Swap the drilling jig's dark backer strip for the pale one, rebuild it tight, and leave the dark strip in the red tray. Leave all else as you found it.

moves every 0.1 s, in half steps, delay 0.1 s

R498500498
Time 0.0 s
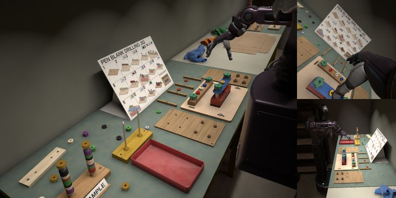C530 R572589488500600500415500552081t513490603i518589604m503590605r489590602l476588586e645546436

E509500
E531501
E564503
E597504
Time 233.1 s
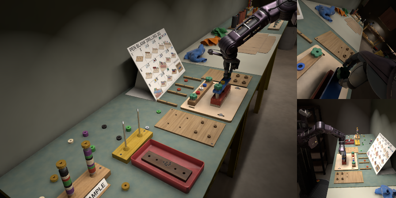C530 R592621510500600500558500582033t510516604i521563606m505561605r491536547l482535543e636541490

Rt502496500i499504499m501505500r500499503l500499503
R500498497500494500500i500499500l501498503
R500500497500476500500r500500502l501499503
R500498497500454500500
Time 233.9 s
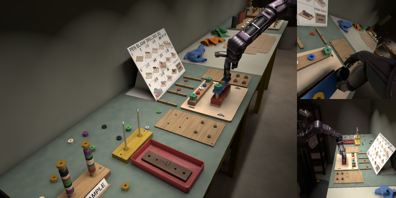C530 R592621510500600500514500599048t513509604i520569605m506570605r492534553l482533549e643537492

R500500497500398500500e617572580
R501498501501404501500e609574562
R500498500501420501500
R500498497501446501500
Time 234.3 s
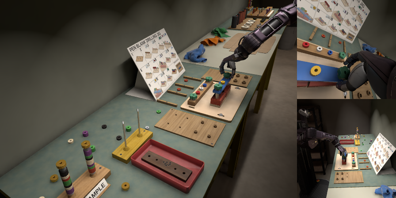C530 R592621510501600500446500584048t513509604i520569605m506570605r492534555l482532550e664548506

R498498496500472500500
hold
R500500500
hold
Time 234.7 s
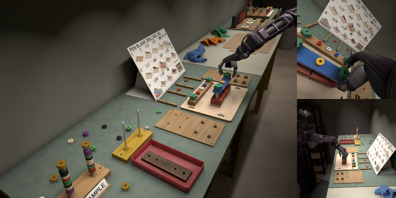C530 R592621510500600501426500568048t513509604i520569605m506570605r492534555l482532550e671551508

hold
R500498497500500500500
Rt500509500i500491500m500492500
Rt500512500i500488500m500488500
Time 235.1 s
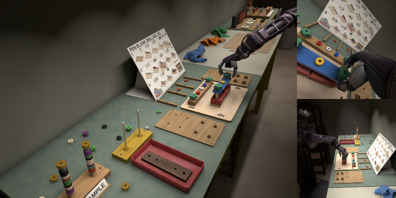C530 R592621510500600500426500568048t513509604i520569605m506570605r492534555l482532550e671551508

Rt500512500i500488500m500488500
Rt500501500i499500500m499500500
R498500496t500505499i499498499m500499499r500500499l500500499
Rt501516496i499493498m500494497r500500497l500500498
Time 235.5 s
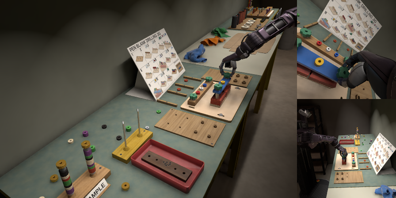C530 R592621510500600500426500568031t513518605i520561605m505562605r492534555l482532550e671551508

R500500497500504500500t502519495i499491498m500491497l501500498
R500498497500520500500t502516495i499491498m500491497l501501498
R499498499500538500500t501516496i499490498m500490498r500500498l501501498
R499498499500560500500t502518495i498489498m500489497r500500498
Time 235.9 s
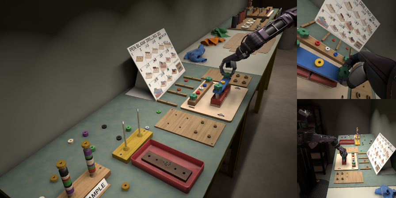C530 R592621510500600500430500571026t512521604i520559605m505560604r492534552l483533548e670551508

R499498499500576500500t505521494i498488497m499489497r500500498l500500498e438488484
R500500497500584500500t507524492i497487497m499488496r500500498l500500498e422468469
R501500499500580500500t509524491r500500498e416450452
R501498499501564499500r500501498l500500498e429450451
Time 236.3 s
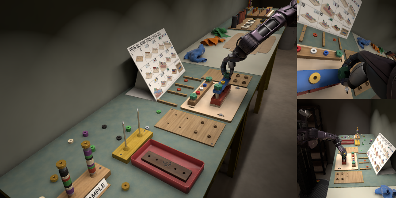C530 R591621509500600500477500597024t508522604i522558605m505559605r492534550l482533545e658548504

R504498498501546499500t511524492i497487496l500501499e452470464
R503498500500526500500
Rt513522492i496488496m500489496r500501499l500501499
Rt514521494m500491497
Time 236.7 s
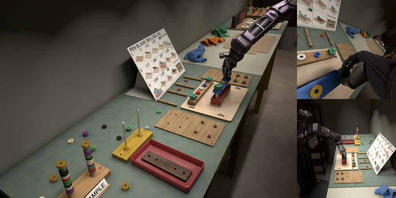C530 R591621510500600500504500600023t507522603i522557605m505558605r492535548l482534544e648541497

Rt514520494i496490497m500492497l500501499
R503498497t514519494r499501499
R503500497500508500500t514519494m500493498e491494492
R503500497500520500500t514519494e477486481
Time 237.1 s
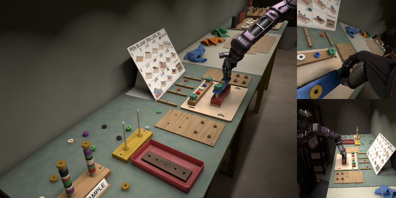C530 R591621510500600500504500600024t508521604i522558605m505558605r492536547l482535543e648541497

R501498499500538500500t514520494i496489497
R501498499499552499500t514520493i496488496m500492497e465502482
R501500499499550499500
R503500497500542500500e470504483
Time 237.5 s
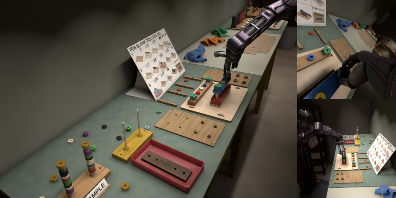C530 R592621510500600500530500595025t509521604i522559605m505558605r491536547l482535543e642540494

R500498497500526500500t516523492i496485496m499492497
Rt517526490i496484495m499491496
hold
Rm499490497
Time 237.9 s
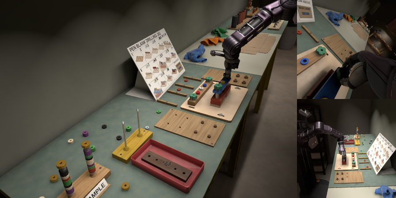C530 R592621510500600500544500590025t508521604i521559605m505558604r491536547l482535543e639540492

hold
Rt512517495i497489497m499494498
Rt503504499i499497499m500498499
R498494496t500498500i500501500m500501500
R498488496t501496500i500504500m500503500
R498480496501500501500t502492500i500507500m500507500r500500501l500500501
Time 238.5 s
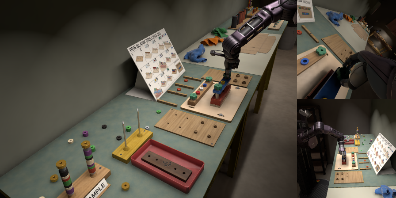C530 R592621510500600499544500590027t506520603i521560605m505559605r491536547l482535543e639540492

R497470492501492501500t504488500i499512500m500513500r500499504l500499503
R494466486500480500500t504491501i499507500m500509500r500499503
R491472481500470500500t503496501i499503500m500504500r500498505l500499503
R488480478500464500500r500500503e514478491
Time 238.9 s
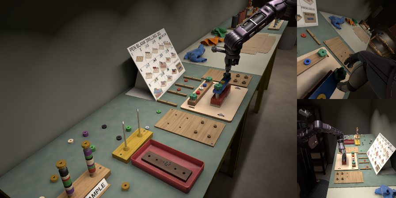C530 R591615508500600500536500593050t511508604i520571605m505570605r491535550l481534545e641538491

R488486478500460500500t501501500i500499500r500501503l501498503
R488488478501460499500r500500502
R488492478500462500500l501499502
R486492479500462500500t501500500
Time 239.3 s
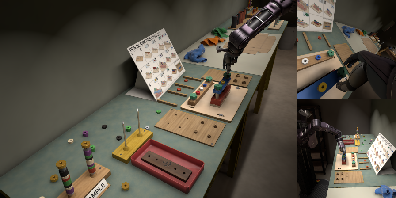C530 R589612505500600500513500599049t512509604i520570605m505570605r491535554l482533548e644534490

R485492478500462500500r500500501l500500501
R486494477500460500500
R488496478500462500500r500499501
R488496478500462500500e516494504
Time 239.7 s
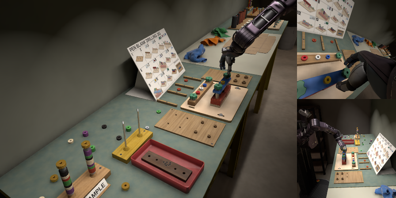C530 R586611500500600500482500598049t513509604i520570605m505570605r491535555l482532549e647533491

R488496478500462500500e516496506
R488496478500460500500e519508518
R488496478500462500500e522520526
R486498479499462501500e519518520
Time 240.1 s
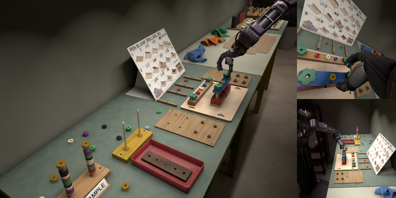C530 R583610496500600500457500590049t513509604i520570605m505570605r491534555l482532550e650533493

R486500479499462501500
R486498477500460500500
R486500477500462500500
R488500478500462500500
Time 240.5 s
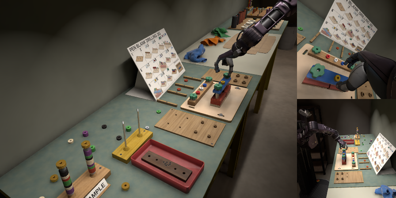C530 R581610492500600500434500575049t513509604i520570605m505570605r491534555l482532550e653536496

R488500478500462500500
R488500478500460500500
R486502479500462500500e506506505
R486502479500462500500e502506504
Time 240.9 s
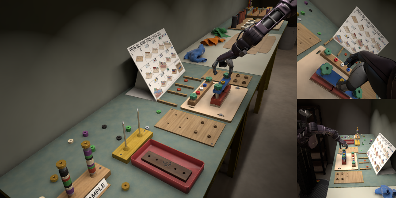C530 R578610488500600500416500555049t513509604i520570605m505570605r491534555l482532550e655538498

R486504477500462500500e503506506
R486504477499462501500e502510507
R488508478499460501500
R486508479500460500500
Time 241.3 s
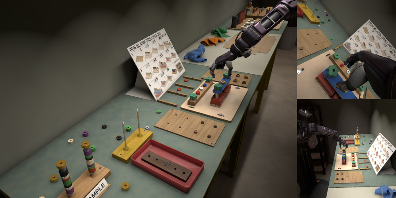C530 R576611484500600500405500531049t513509604i520570605m505570605r491534555l482532550e655539499

R486514479500462500500
R486520479500466500500
R492530485500478500500
R497536492500488500500
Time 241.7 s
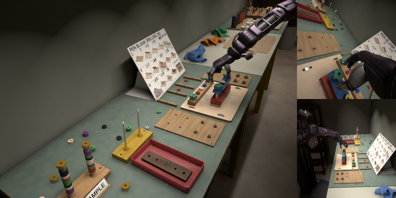C530 R573614481500600500400500508049t513509604i520570605m505570605r491534555l482532550e654542500

R500530494
R500522497e492508500
hold
hold
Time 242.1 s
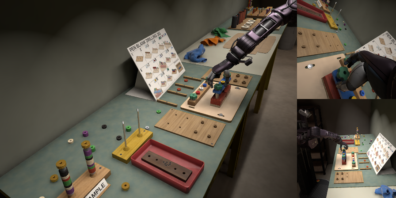C530 R573621480500600500400500503049t513509604i520570605m505570605r491534555l482532550e652546502

hold
Rt500503500i500497500m500498500
Rt500512500i500488500m500488500
Rt500512500i500488500
Rt500511500i500490500m500489500
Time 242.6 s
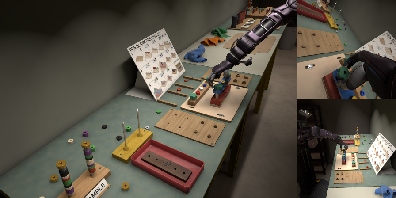C530 R573621480500600500400500503035t513515605i520563605m505563605r491534555l482532550e652546501

Rt500504499i499498499m500499499
R501500499503502500500t501512497i499494498m500496498r500500498l501501499
R501500499501514499500t502522493i498490497m500491496l501501498
R500500497500530500500t502523492i498488497m500490496r500500497
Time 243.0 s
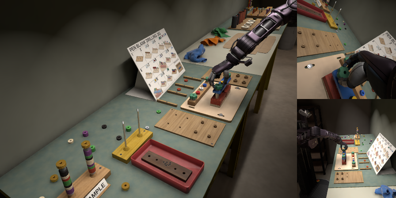C530 R573621480500600500400500503028t513520604i520560605m505560605r491534555l482533549e652546501

R499500499500550500500t503524492i498485496m500487496l501500498
R499500499501564501500t505523492r500500498l500500498
R499498499501560501500t507523492i497484496r500500498
R500498500500548500500t510524492m499490497r500500498l500500498
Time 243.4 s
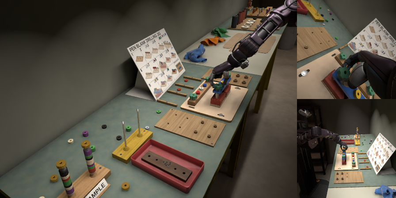C530 R573621480500600500407500538024t506522603i522559605m506558604r491534552l482533546e649546501

R500498500500528500500t514524492i497486496m498489496r500500498e483492489
hold
Rt518523492i497488496m498490496r500501498l500501498
Rt519522493i496489497m499490497
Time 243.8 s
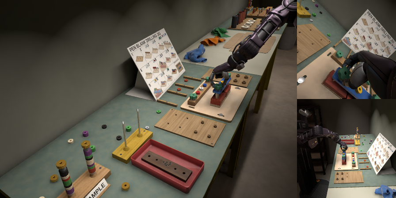C530 R573621480499600500414499552023t503522603i522557605m506558605r492533550l482533545e645546499

Rt520521493r500501498
R501498501t511511498i498494498m499495498r500500499
Rt499500500i500499500m499500500r500499501l500499501
R501494501t499498500i501502500m500502500
R501488499t499496500i500504500m500504500
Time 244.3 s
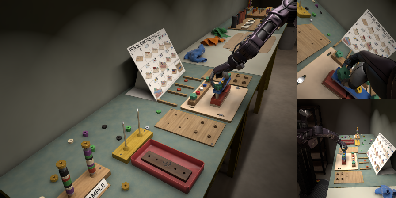C530 R573621480499600500414499552025t504521603i522558605m505559605r492534548l482534543e646546499

R501480499t502489500i500510500m500510500r500500501l500500501
R504474498t506490501i498510500r500500502l501499502
R509474508500502500500t507493501i498506500m500505500r500501504l501500504
R519478523499506501500t506498501
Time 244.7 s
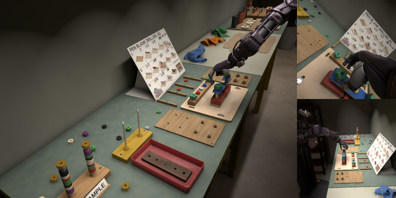C530 R573617481500600500415499553043t505512604i522568605m505568605r492533550l482533545e647544498

R533482541497510503500t504500500i499499500r500501503
R545484558496512504500r500500502l500500501e567496521
R555484570495514506500l500500502e582498521
R561484578495518506500r500500501
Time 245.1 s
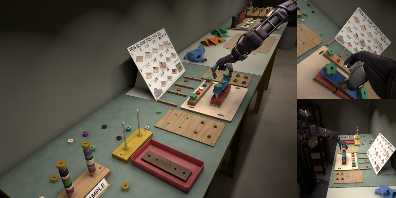C530 R579614489498600499418499557046t512510604i520569605m505569605r492534554l482533548e656543501

R563486582495518506500r500500501
R564488584495518506500e596534523
R566490585495518506500e594540519
R564490584495518506500e588538511
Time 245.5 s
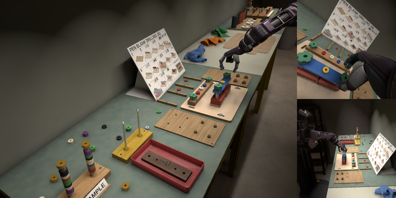C530 R591611505493600495426498567046t512510604i520569605m505569605r492534555l482533550e675546506

R566490585495518506500e584544506
R566490585495518506500
R563492582493518505500
R558494578494518503500
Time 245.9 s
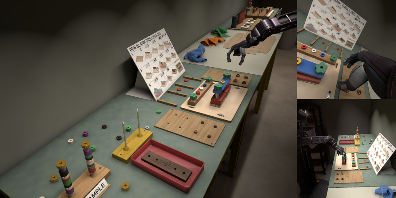C530 R605609523487599492435498576046t512510604i520568605m505569605r492534555l482533550e693554507

R551494566496514504500
R540494554497512503500
R530496538497510503500
R518496525
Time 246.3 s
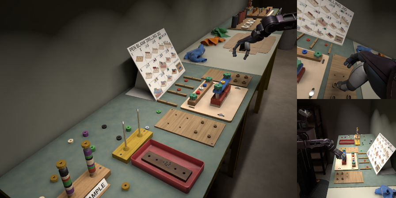C530 R615608537483598490443499582046t512510604i520568605m505569605r492534555l482533550e702559506

R510498512
R504498504500502500500
hold
hold
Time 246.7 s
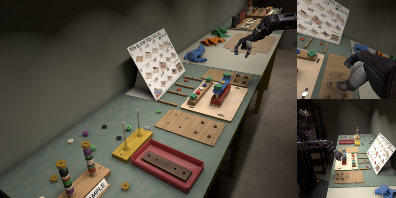C530 R618608541482598489445500584046t512510604i520568605m505569605r492534555l482533550e703560506

hold
B502498503
B506491510
B513481521
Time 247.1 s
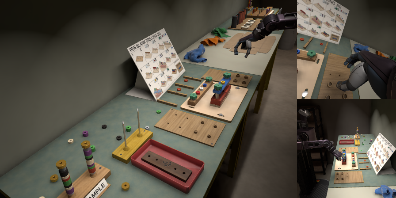C530 R617607541482598489445499584046t512510604i520568605m505569605r492534555l482533550e703560506

R499502504 B520471533
B527463543
B532456550
B535452555
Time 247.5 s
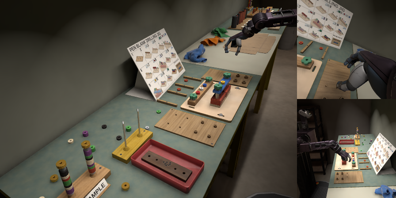C530 R606607552483598487437499577046t512510604i520568605m505569605r492534555l482533550e696560524

B537449558
B539448560
B539449560
B536452556
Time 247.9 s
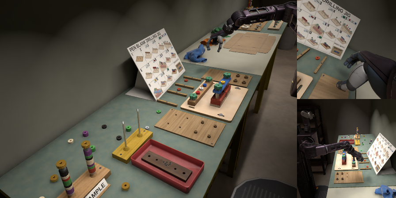C530 R588607566486598485426499567046t512510604i520568605m505569605r492534555l482533550e679560555

B532457550
B526464542
B520472533
B514480523
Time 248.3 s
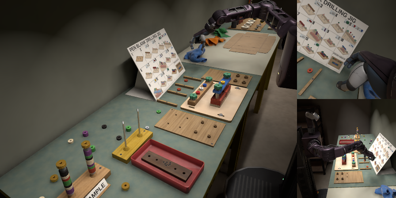C530 R566608577489598482416500555046t512510604i520568605m505569605r492534555l482533550e658560579

B506491510
hold
hold
hold
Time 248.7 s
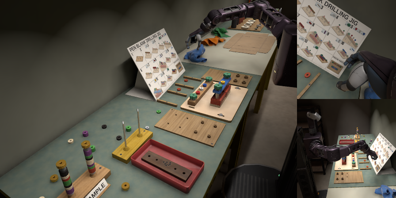C530 R561607578489598482414500551046t512510604i520568605m505569605r492534555l482533550e652560585

hold
hold
hold
hold
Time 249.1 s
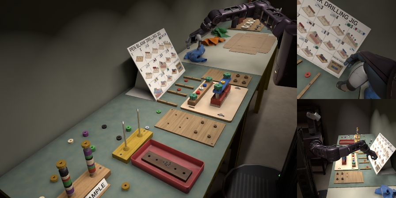C530 R561608578489598482414500551046t512510604i520568605m505569605r492534555l482533550e653560585

R501502504t501503500i500498500m500498500
R501508515498498501500t501512500i500488500m500488500
R501518530496498501500t500512500i500488500
R497526544497496503500t500511500i500488500m500488500
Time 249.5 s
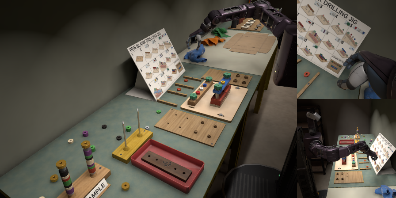C530 R561609580489598481414500550033t513516604i520562606m505562605r492534555l482533550e653560585

R492538557495496504500t500510500i500488500m500488500
R484544566493494505500t500509500i500494500m500495500
R475550569493496503500t500503500i500495500m500495500
R466552567493498505500t500504500m500497500
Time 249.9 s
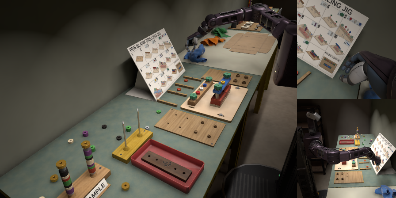C530 R559617593487596477412500547009t513528604i520550606m505551605r492534555l482533550e652565586

R454550558493498505500t500502499i499496499m500497499
R448548550493498505500t500502500i500499500m500499500
R447540535495500504500t500503499i500498499m500498499
R451532519497502503500t500499500i500501500m500501500
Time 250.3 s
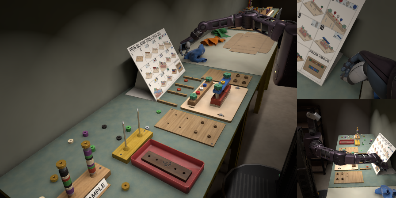C530 R549627604486595471411501546005t513530604i520547605m505548605r492534555l482533550e641572585

R463520504t500500501m500500501
R477510496t500500501
R490502495
hold
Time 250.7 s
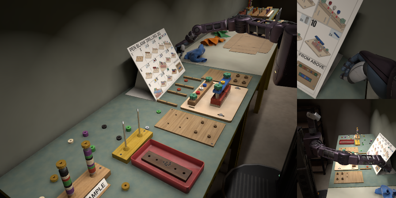C530 R542631606484594470412500547004t513531605i520548605m505548606r492534555l482533550e631578582

Rm500500499
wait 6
R498498490
R494498483
R491498476e495492498
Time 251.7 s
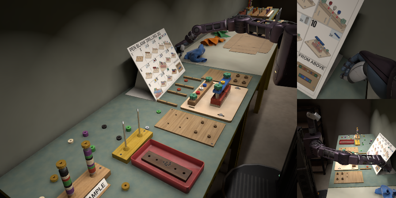C530 R542631605484594470412500547004t513531605i520548605m505548605r492534555l482533550e630578582

R487498473498500501500e490492497
R487496471e490492497
R487498471e490494497
R487498471e494492496
